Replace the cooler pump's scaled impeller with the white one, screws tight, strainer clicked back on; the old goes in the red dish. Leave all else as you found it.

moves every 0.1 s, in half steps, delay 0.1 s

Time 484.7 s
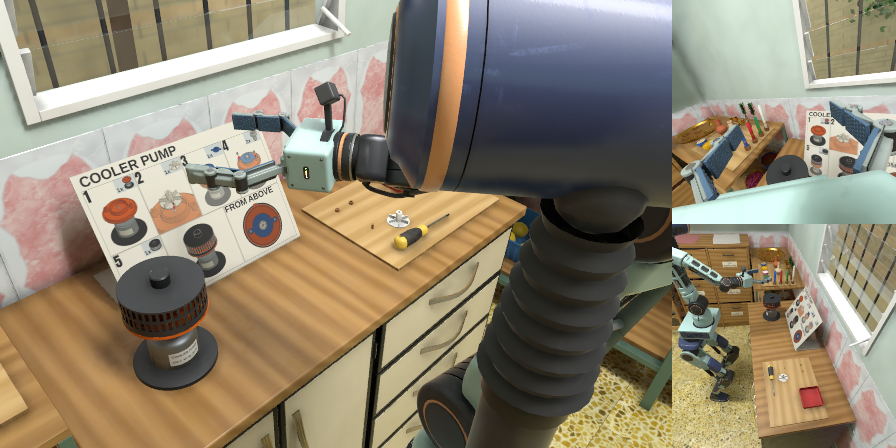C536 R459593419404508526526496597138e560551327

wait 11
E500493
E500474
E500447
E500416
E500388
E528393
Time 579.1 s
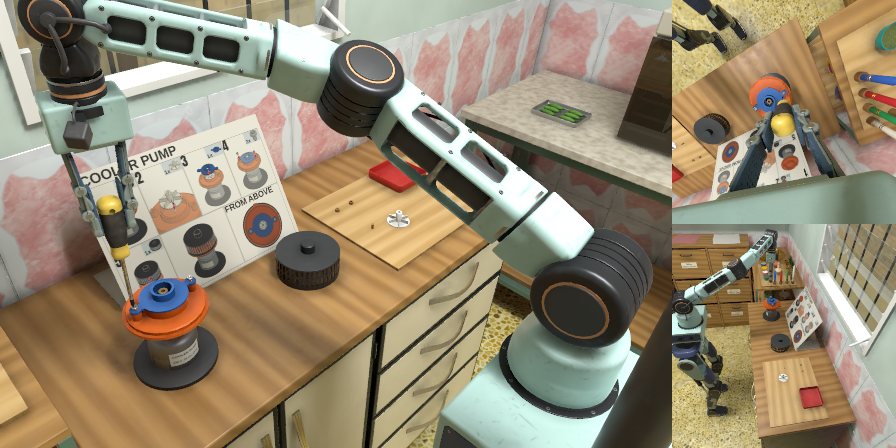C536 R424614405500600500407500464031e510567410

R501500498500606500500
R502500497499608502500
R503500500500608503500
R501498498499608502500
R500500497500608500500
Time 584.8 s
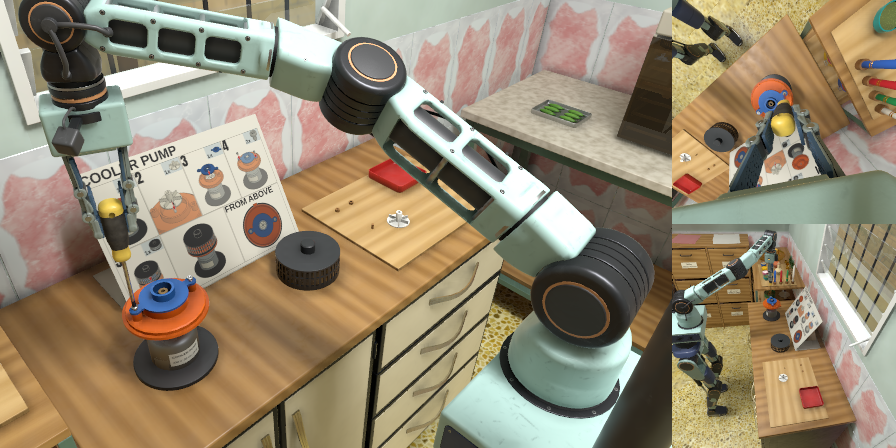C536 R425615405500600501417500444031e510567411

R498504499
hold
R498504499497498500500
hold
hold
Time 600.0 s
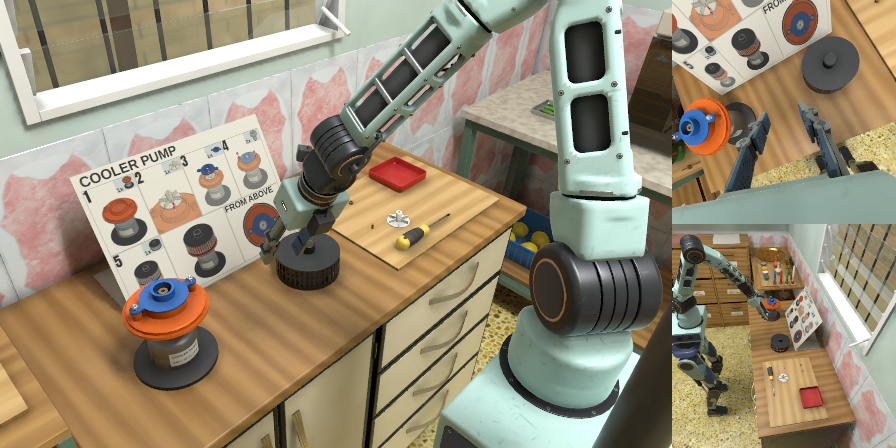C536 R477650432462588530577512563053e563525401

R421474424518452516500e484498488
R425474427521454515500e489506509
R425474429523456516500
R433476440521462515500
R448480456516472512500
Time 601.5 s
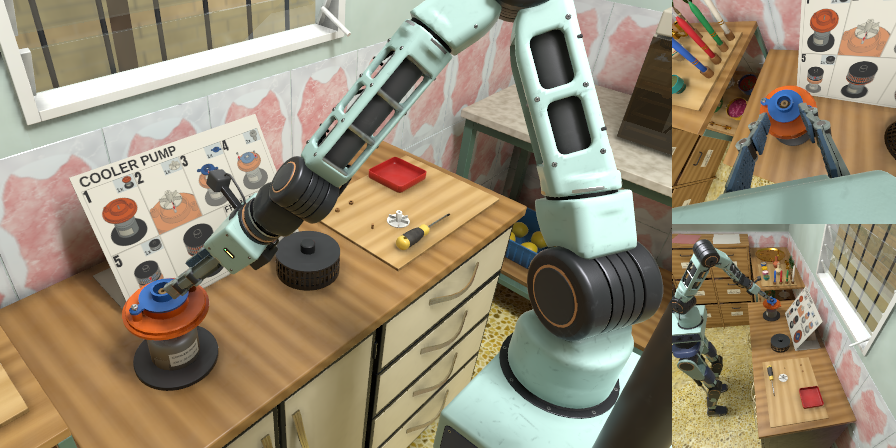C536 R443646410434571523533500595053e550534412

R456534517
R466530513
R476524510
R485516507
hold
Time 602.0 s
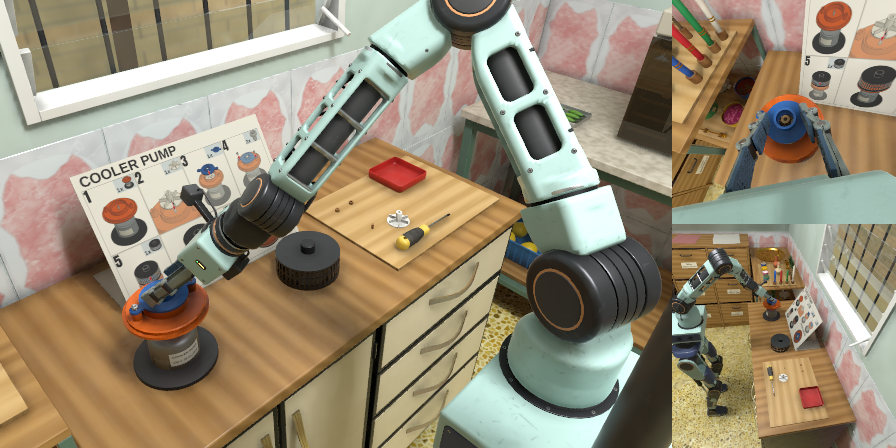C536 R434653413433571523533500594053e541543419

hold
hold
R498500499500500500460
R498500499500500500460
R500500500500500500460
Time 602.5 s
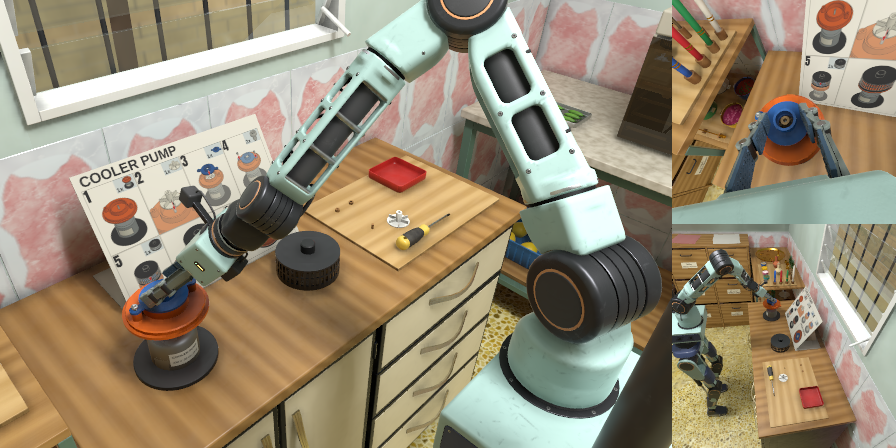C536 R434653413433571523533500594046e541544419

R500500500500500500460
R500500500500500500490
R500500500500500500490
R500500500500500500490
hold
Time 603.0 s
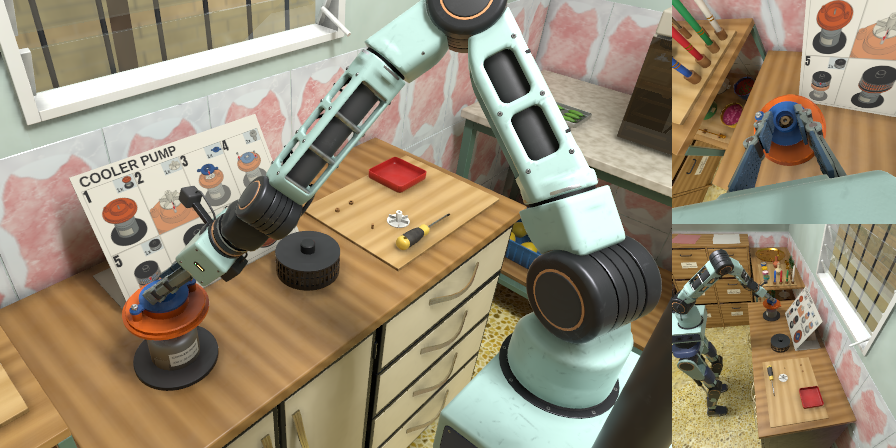C536 R434653413433571523533500594036e541544419

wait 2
R500490500
R500484500
R500486500
hold
R500500500
hold
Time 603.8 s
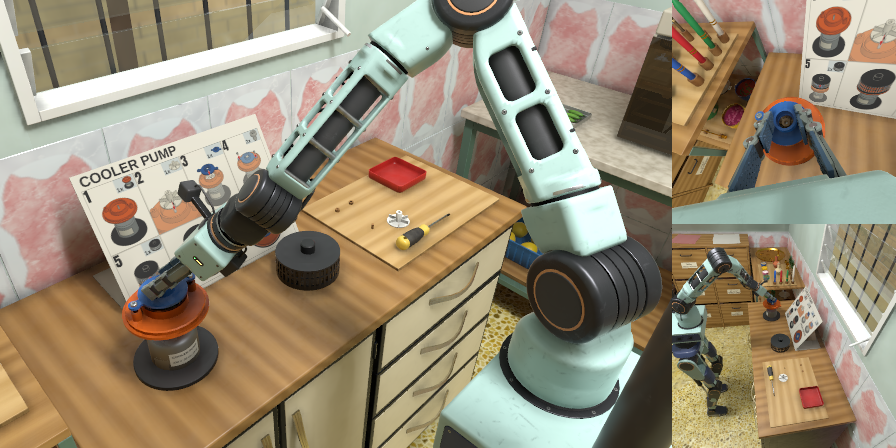C536 R434651413433571523533500594036e542542417

R500496500
R502478501
R504462505
R517468514500502500500
R530486531498506499500
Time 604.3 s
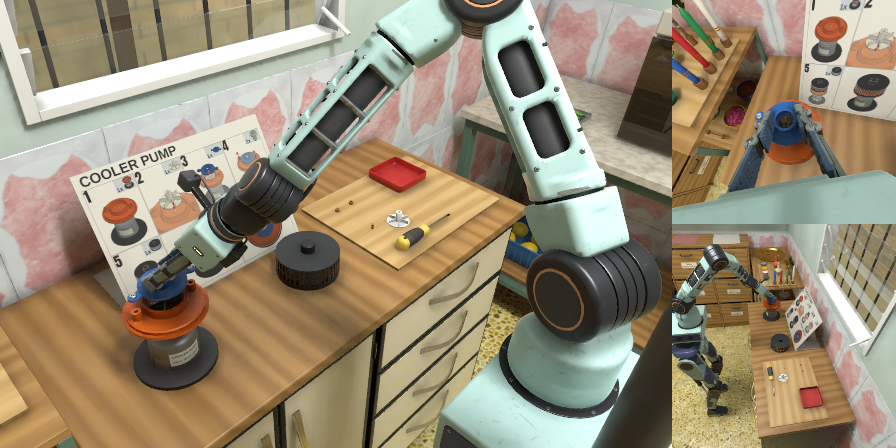C536 R435645415433571524533500594036e546537413

R546506550498510499500
R561520563500512497500
R568528570500514500500
R568534570500514500500
R562550564500516500500
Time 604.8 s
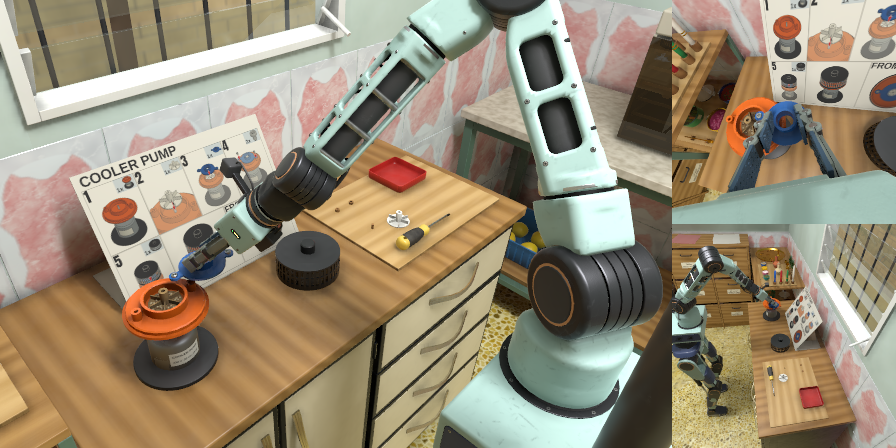C536 R451651432437571530544500590036e556538419

R555566557501516498500
R545584547501516498500
R536592536500514500500
R531598529502514501500
R526594526502514501500
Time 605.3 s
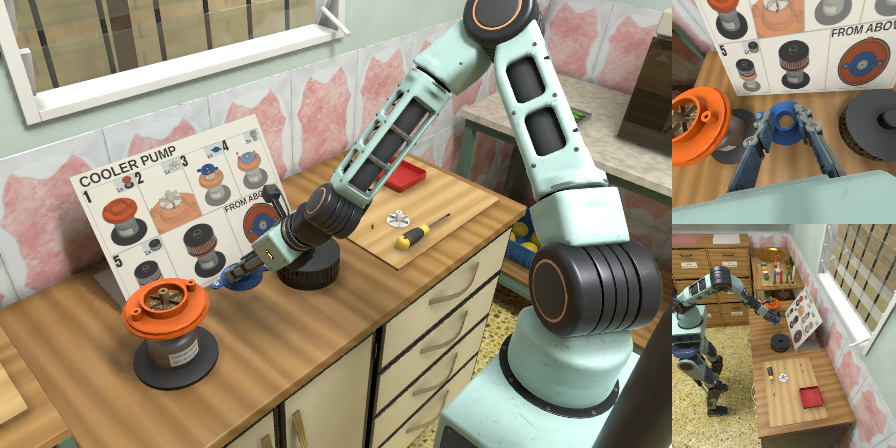C536 R462673444442571539556500583036e558557437

R517586517
R507568507500504500500
R504550501
R501536498
R501518498
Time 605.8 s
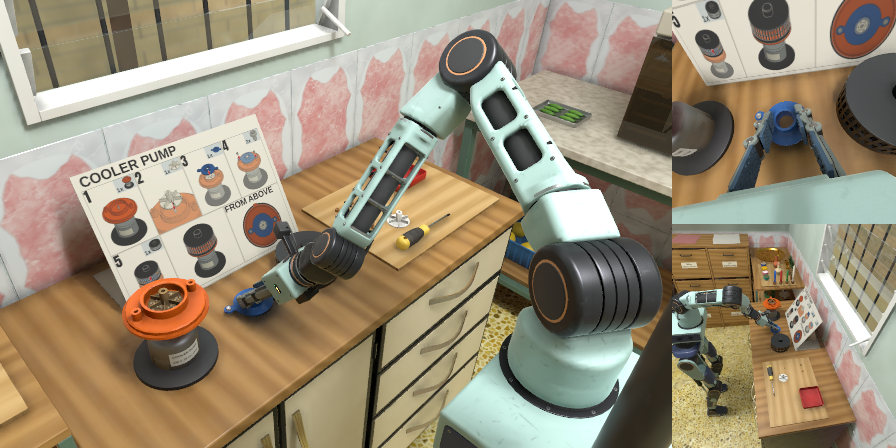C536 R465690446443571542560500580036e555574446

hold
hold
R500504500498500499516
hold
hold
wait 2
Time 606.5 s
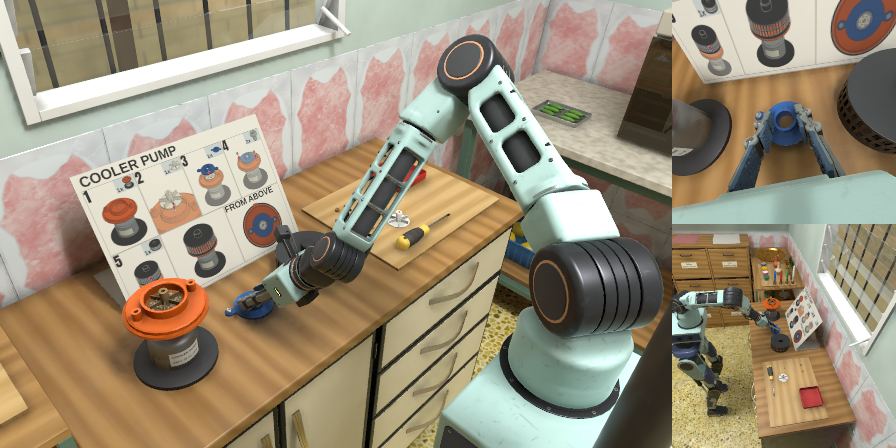C536 R465690446443571542560500580040e555575446

hold
R502498497
R513480489
R523456482500500500481
R529432469500498500500
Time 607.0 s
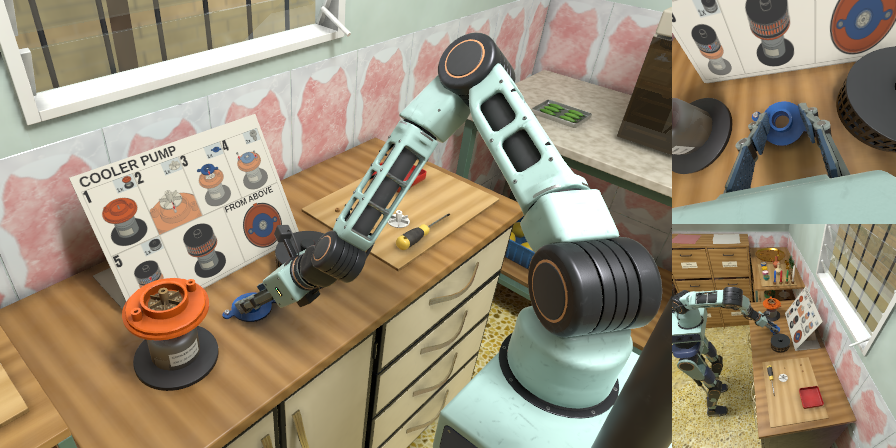C536 R466688445443571542560500580053e557570445

R528414461500496500500
R509404457502490501500
R487400454502486501500
R473402451500484500500
R464404450500484500500
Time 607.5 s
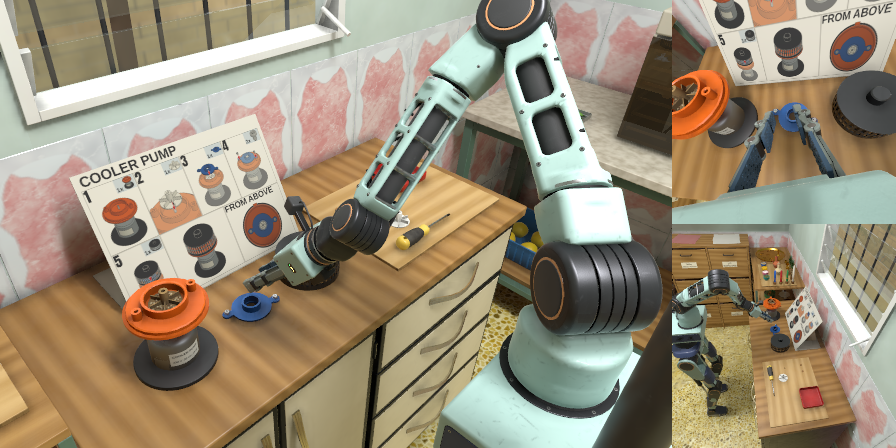C536 R469663434439570537553500585034e564545429

R457416443500482503500
R450430432502480504500
R445452426502482504500
R443472422502484504500
R454486437502488504500
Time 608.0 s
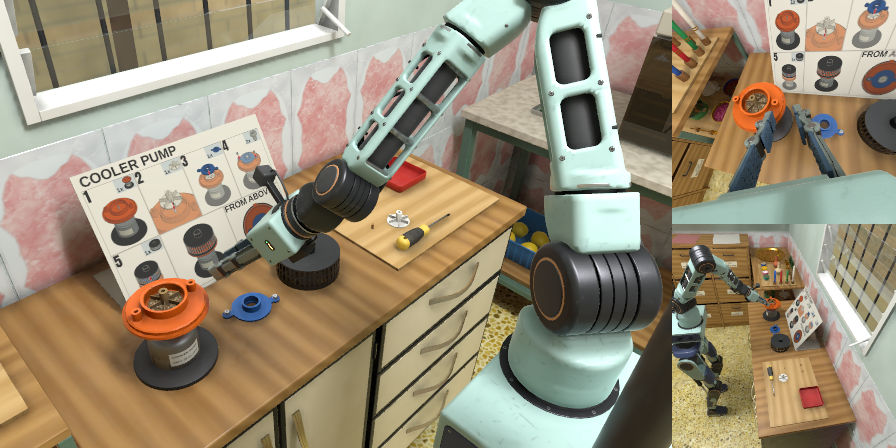C536 R456645416433569528538500592034e560533414

R469492458500492503500
R485496477499494502500
hold
hold
hold
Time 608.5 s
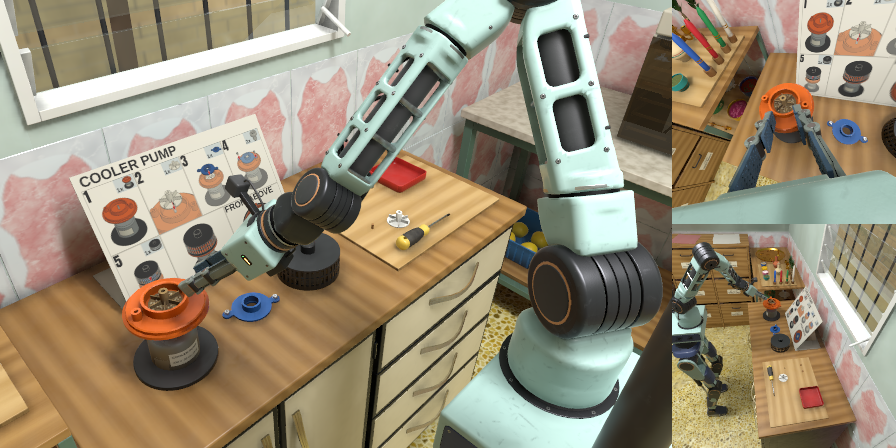C536 R451643407430567524533500594034e557533413

R485510507
R468520514
R450528518
R446532520
R450532518
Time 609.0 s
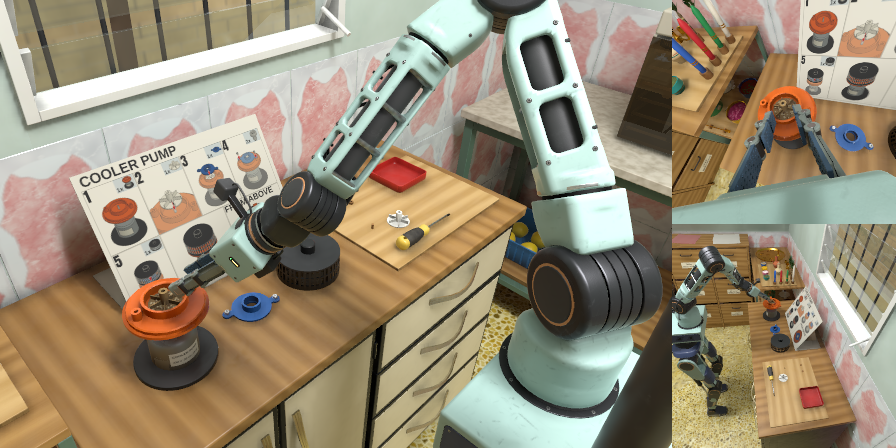C536 R443648410430567524533500594034e548541419

R462528515
R473524510
R480520508
R488512503
hold
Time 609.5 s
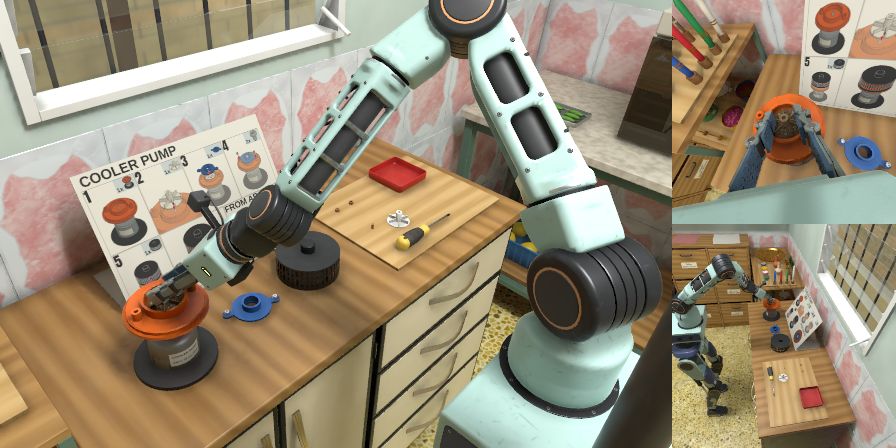C536 R434655413430568524533500594034e542548424

hold
R500498500500500500466
hold
R500500500
hold
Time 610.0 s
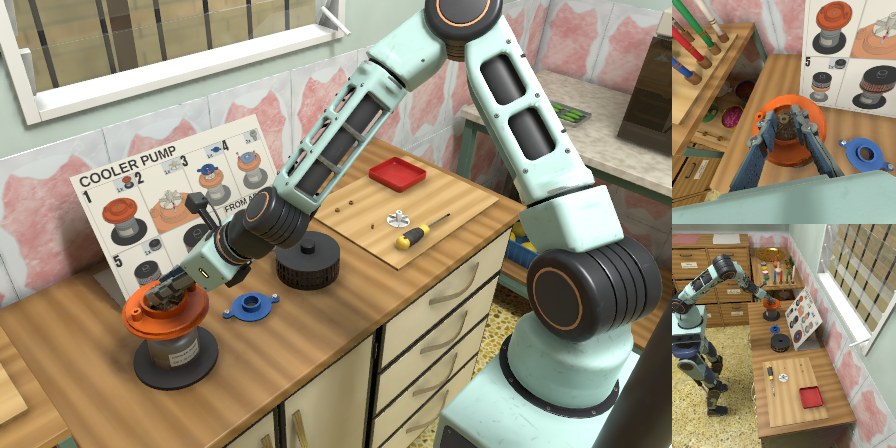C536 R434655413430568524533500594016e542548423

hold
hold
hold
hold
R502480501
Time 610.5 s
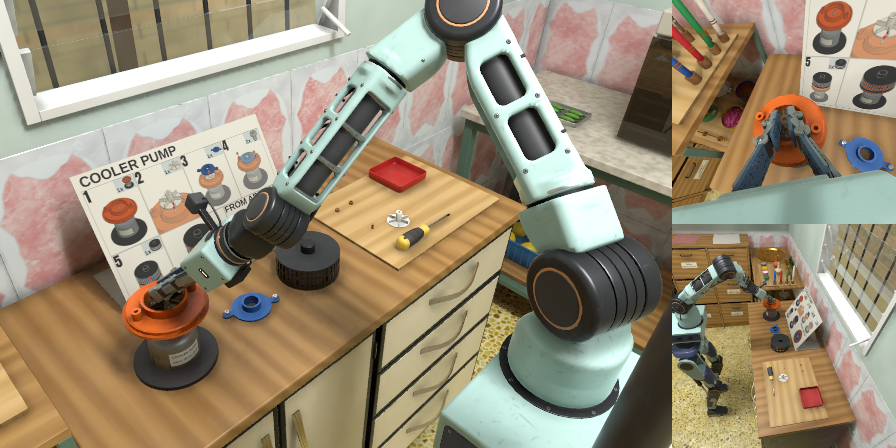C536 R434655413430567524533500594013e542548424

R502458501
R505450506500502500500
R510456514
R524476532498506499500
R540496553498510496500
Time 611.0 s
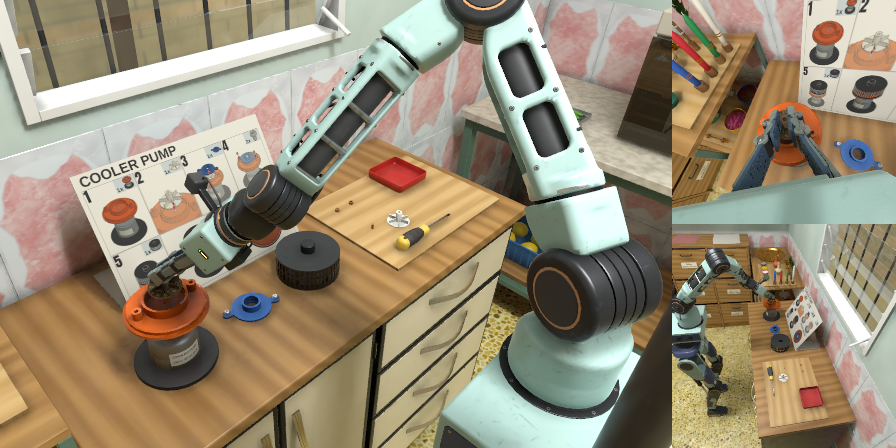C536 R436645416431568525534500594013e548538417

R555508574496514495500
R563510584496516495500
R566512589496518495500
R566514586496518495500
R568516590496520495500
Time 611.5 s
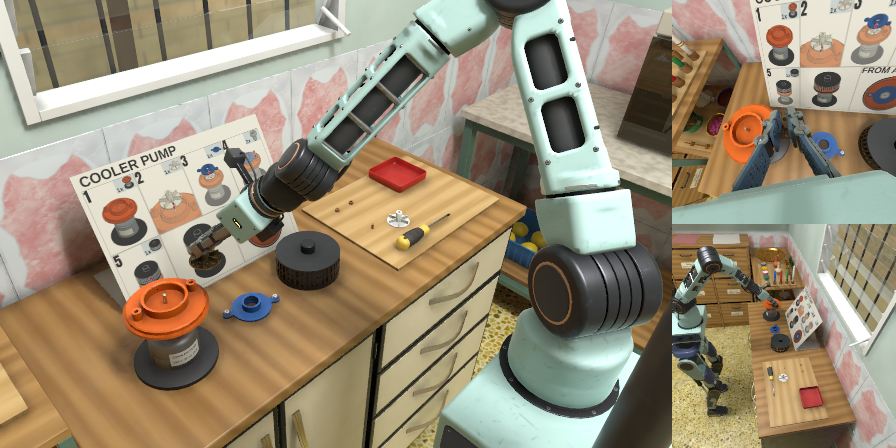C536 R451647437438571532547501588013e559536418

R568518588498518496500e532502513
R565518588498518496500e533506516
R566518589498520496500
R568518588498520496500
R566518586501518496500
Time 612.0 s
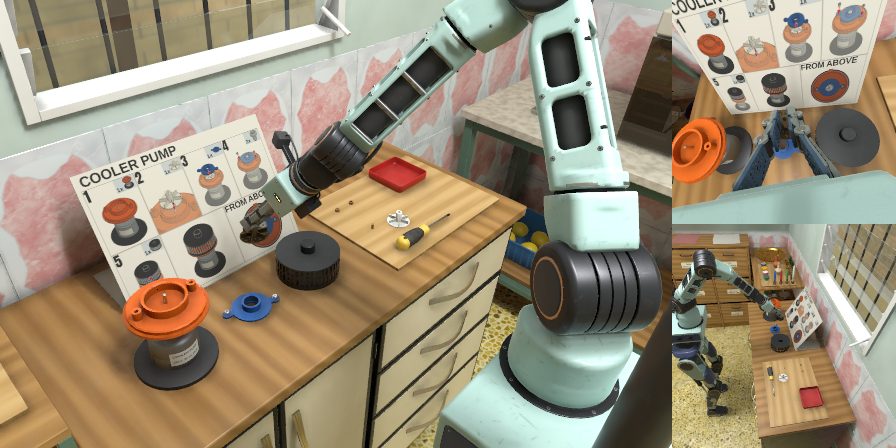C536 R469652461447575540562502579013e567537421

R566518589501518496500
R566518586500518497500
R568516588501520498500
R568516588501520498500
R568518590501520498500
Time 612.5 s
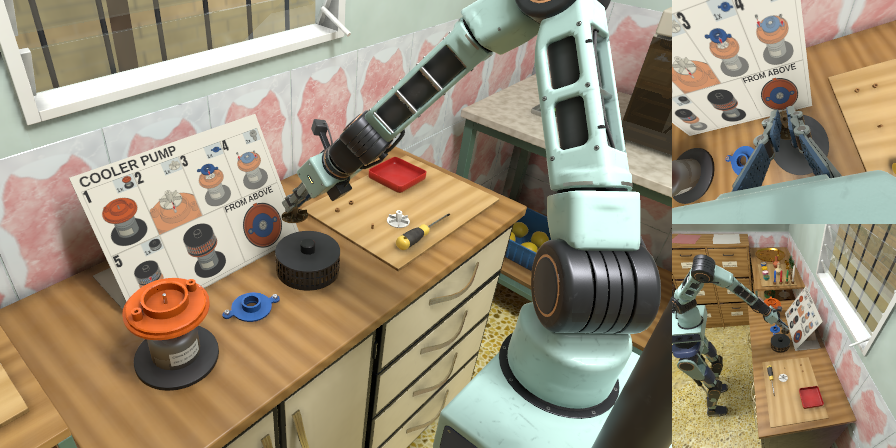C536 R487657485456576548575500567013e572540425

R566518589501518498500
R566516589503518500500
R566516586503520500500
R566516589503520500500
R565518588504518501500
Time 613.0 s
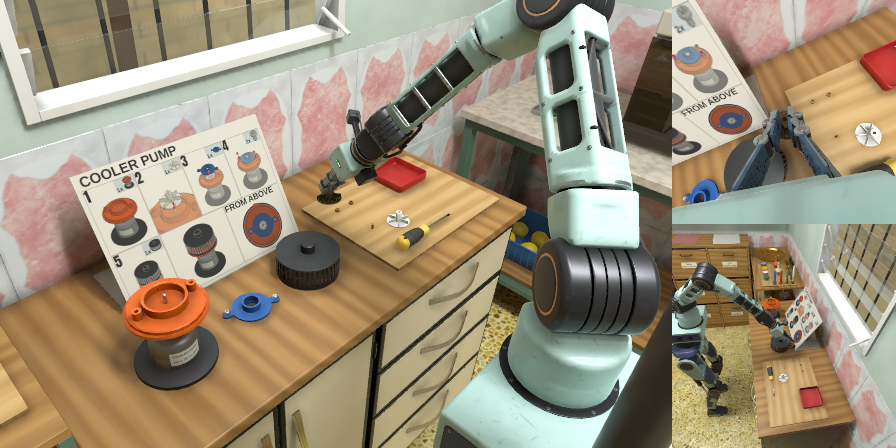C536 R505662510466576556585499553013e575546431

R566516589504518501500
R569516589504520501500
R568516588504520501500
R565518588504518501500
R565516588506518502500
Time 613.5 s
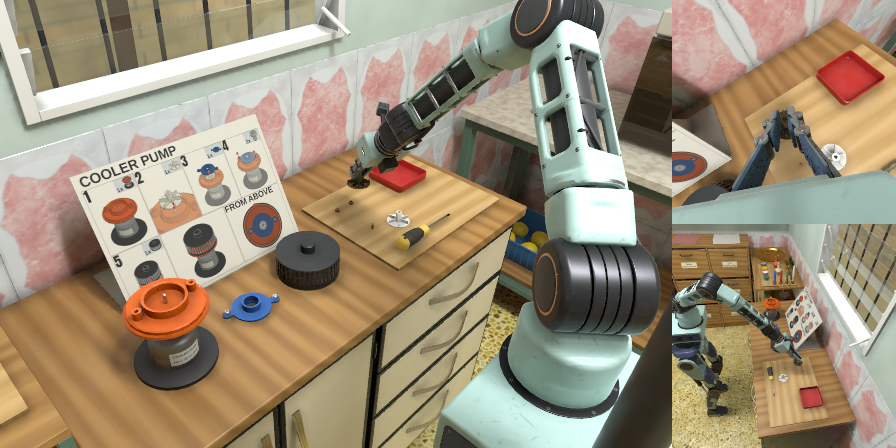C536 R522667534476574563593499537013e576555438

R566514589507518500500
R565514588507518500500
R562514586508518503500
R560516582508516503500
R557514575506516502500
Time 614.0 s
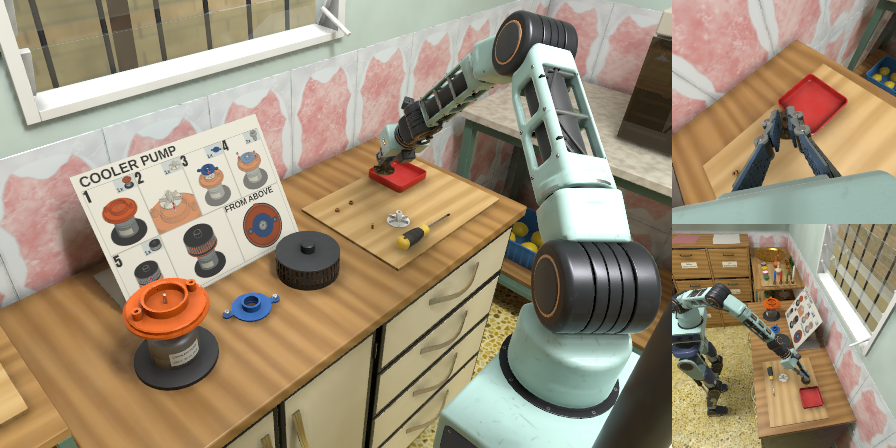C536 R540672558485570570598499521013e573568446

R543508563506512502500e470544518
R525504547504508501500e529542518
R519502528503506500500e550532513
R511500513e527514504
R498498503502500501500e506502499
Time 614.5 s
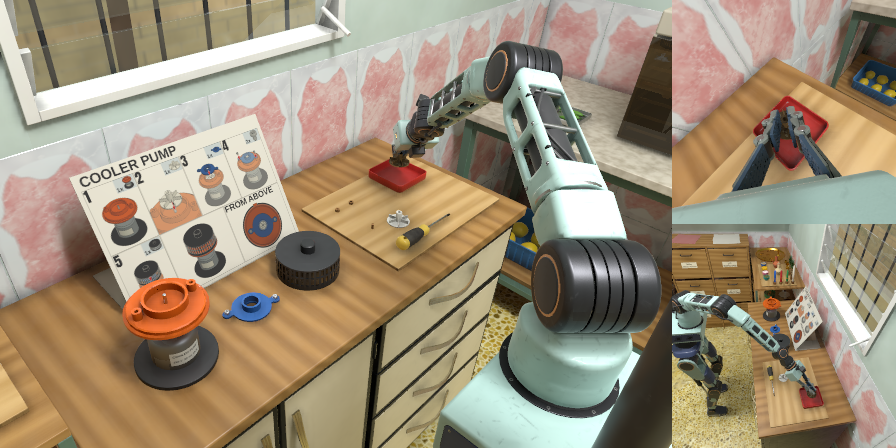C536 R550674570491568573599499513013e576577449

Re497500500
hold
R498502499
R498514499
R497530500
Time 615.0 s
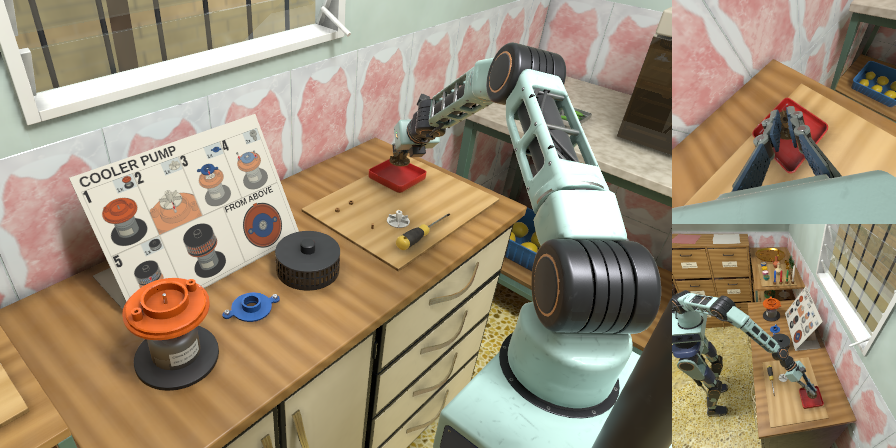C536 R549674571491567574599500513013e575577449

R497542500
R496544502
R497540500
R499528502
R500514500
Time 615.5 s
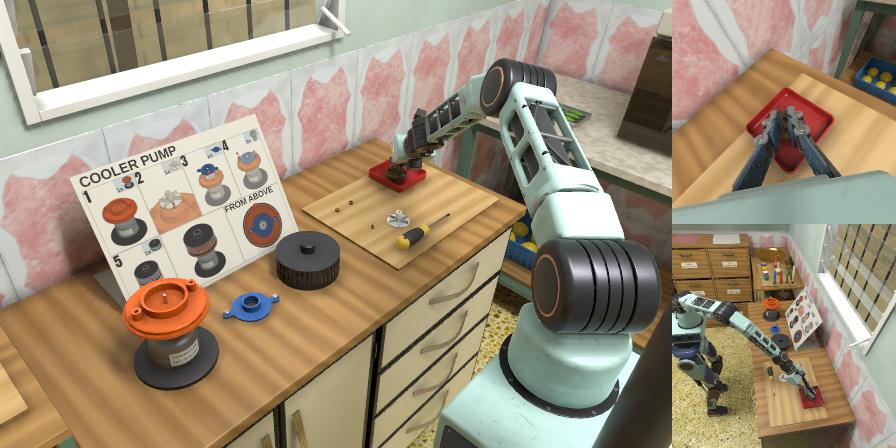C536 R548685571491567574599500513013e575585452

hold
hold
R500500500500498500523
R500500500
hold
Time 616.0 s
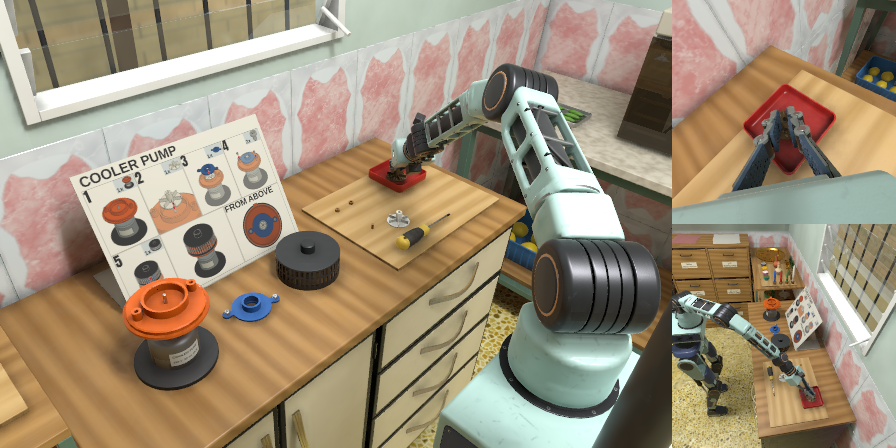C536 R548686571490567574599500513015e576586452

hold
hold
hold
R500498500
R501486488
R504470473
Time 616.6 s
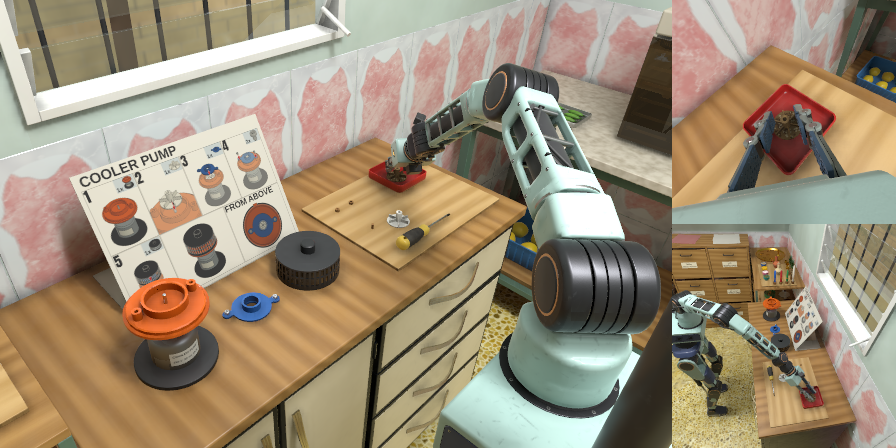C536 R548686570490567574599500513036e577584451

R508454454
R505444437497500500504
R503452421
R500470407497498500500
R499488398497496500500
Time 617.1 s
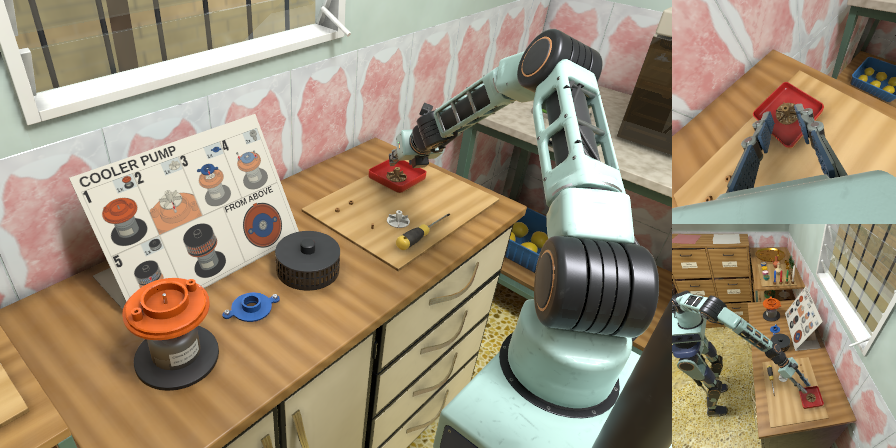C536 R549673554490567573599500513040e592567444

R498498400497496500500
R494502398496496499500
R496504396496496499500
R496504396
R497504397497496500500
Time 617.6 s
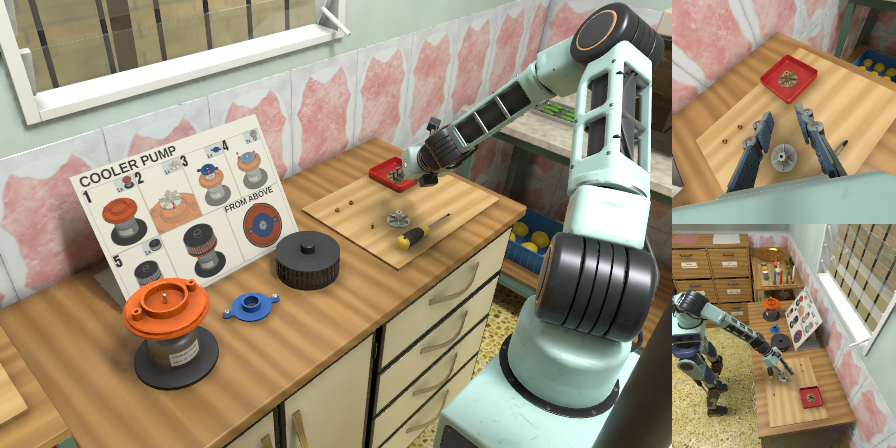C536 R549671527488568572599500517040e603559436

R497504402496496499500
R497502407496496499500
R497502429
R499504450
R500504473
